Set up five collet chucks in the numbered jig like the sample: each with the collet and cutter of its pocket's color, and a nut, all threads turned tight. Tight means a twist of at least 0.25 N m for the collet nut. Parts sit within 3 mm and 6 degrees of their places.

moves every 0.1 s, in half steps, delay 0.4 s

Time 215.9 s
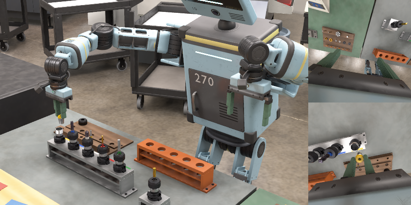C523 R404706693501600500424501565024e443641758 L568655580500600500425500566110e638625603

hold
hold
hold
R502514502500502500500
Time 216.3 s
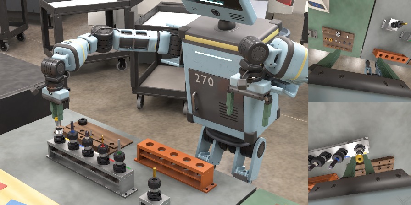C523 R402705688501600500424501565024e443642752 L568655580500600500425500566110e638625603

R504526503
R502538502
R500538500500500500500
R500534500
R500524498
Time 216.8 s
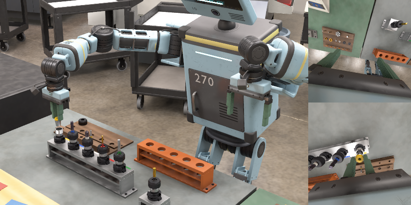C523 R403706688500600500425500566024e443642752 L568655580499600500425499566110e638625603

R500512500
hold
hold
R502500500500500500512
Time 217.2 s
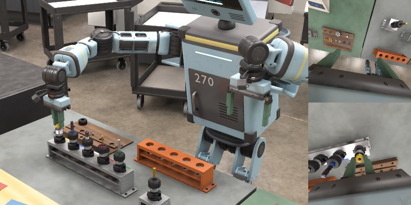C523 R403714688501600500425500566024e443646752 L568655580500600500425500566110e638625603

hold
hold
hold
R502500502
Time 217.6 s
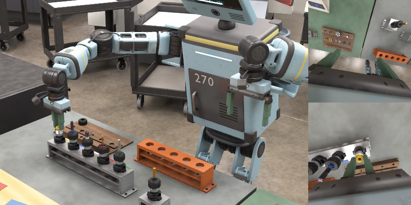C523 R403716688500600500425500566024e443647752 L568655580499600500425500566110e638625603

R510498512
R524494527e497484538
R543492544
R559494559500500500494
R571506567
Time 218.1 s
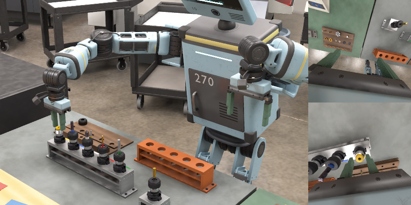C523 R403716688500600500425500566036e443647752 L568655580499600500425499566110e638625603

R578514564
R577522558
R570526551e511506563
R551526535
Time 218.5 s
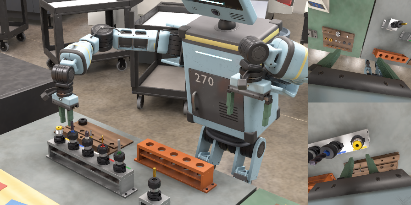C523 R411714697500600500425500566036e442644765 L568655580499600500425499566110e638625604

R529524519
R511516508500500500500
R504506503
hold
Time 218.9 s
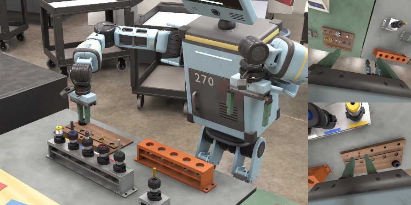C523 R427719710499600500425499566030e444645782 L568655580499600500425499566110e638625604

hold
hold
R500512500
R500524500
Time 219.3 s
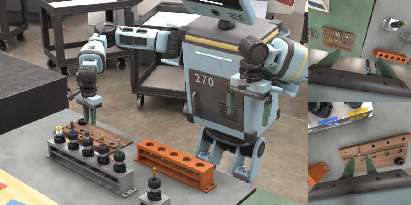C523 R431722712499600500425499566030e445646785 L568655580499600500425499566110e638625603

R500530500
R500530500498498500500
R500532500
R500532502
R500532500
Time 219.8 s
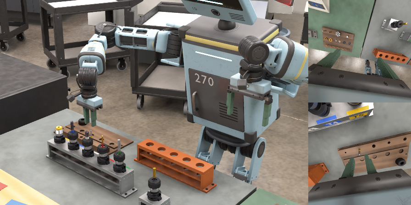C523 R431724712500600500425500566030e445647784 L568655580499600500425500566110e638625603

R500530500
R500528500
R500524500
R502514500
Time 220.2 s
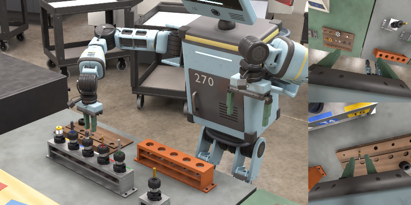C523 R431731712500600499424500566030e444649783 L568655581499600500425500566110e638625603

hold
R500500500
R500500500500500498470
Re499494496
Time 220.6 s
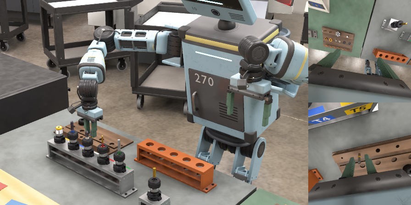C523 R431737712500600499425500566030e444651782 L568655580499600500425500566110e638625603

R500500500500500500500
hold
hold
hold
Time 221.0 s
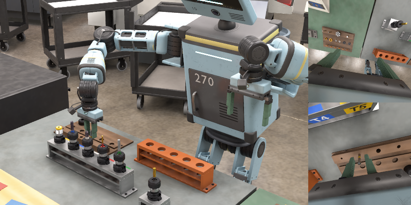C523 R431738712500600499425501566030e444652781 L568655581499600500425500566110e638625603

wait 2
R500482500
R498462500
R496444497
R489436492
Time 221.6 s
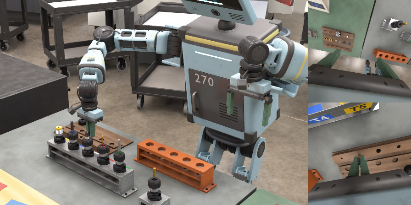C523 R431738712500600499425501566007e444651781 L568655581499600500425500566110e638625603

R472430477
R454428461e494472464
R444428450e491470446
R438426447502502500500e493470438
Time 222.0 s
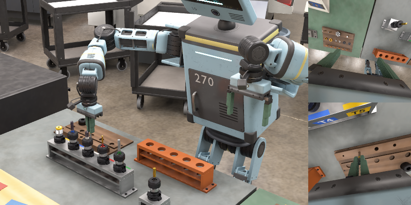C523 R431731712500600499424501566007e444649783 L568655581499600500425499566110e638625603

R436428446e494474432
R436428446e498476431
R438436449e501480425
R444444452
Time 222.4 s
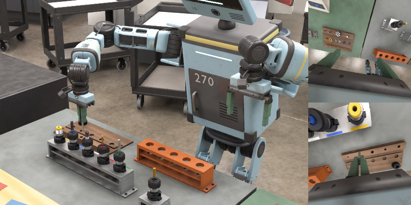C523 R422715705501600499424501566007e443644777 L568654581499600500425500566110e638625604

R458468464
R474488477
R488496490
R496498497
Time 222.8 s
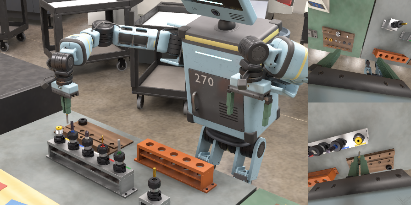C523 R409700694501600500425501566007e443638762 L568654581499600500425500566110e638625604

hold
hold
hold
R500514502
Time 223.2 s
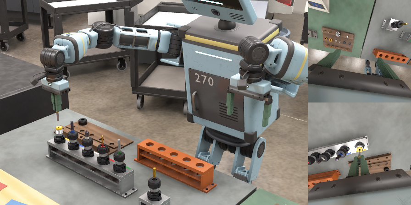C523 R403695688501600500425501566007e444638753 L568655580500600500425500566110e638625604

R501528504502500502500
R501534504
R500530500
R500524498
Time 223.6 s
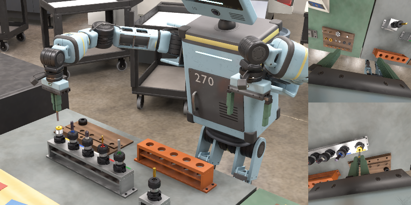C523 R403696688501600500425501566007e444638753 L568655580499600500425500566110e638625604

R500518498
R502514500
hold
R500514500
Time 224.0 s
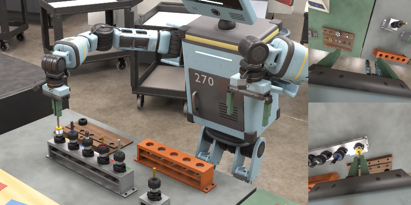C523 R403703689500600501425499566007e443640753 L568655581499600500425500566110e638625604

hold
R500512500
R500502500
R500492500
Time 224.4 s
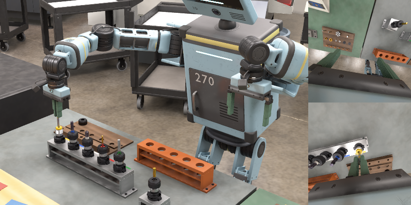C523 R403703689499600500425499566007e443641753 L569655581499600500425499566110e638625604

R500480500
R500468500e502480500
R500468500
R502476498
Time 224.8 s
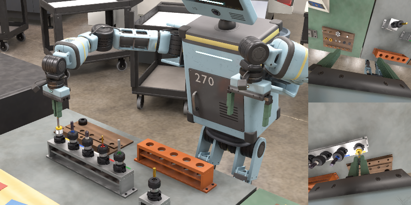C523 R403703688499600501425499566007e443641753 L568655580500600500425500566110e638625604

R500484500
hold
hold
hold
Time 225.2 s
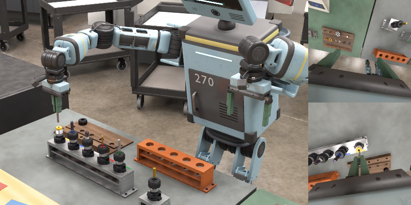C523 R403697688500600500425499566007e443638753 L569655581499600500425499566110e638626603

hold
R500514498
R500528498498500498500
R500534500
R500530500
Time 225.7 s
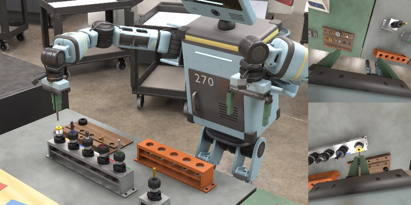C523 R403695689500600500425499566007e444637754 L568655580499600500425499566110e638625603

R502524500
R502520500
hold
R500504500
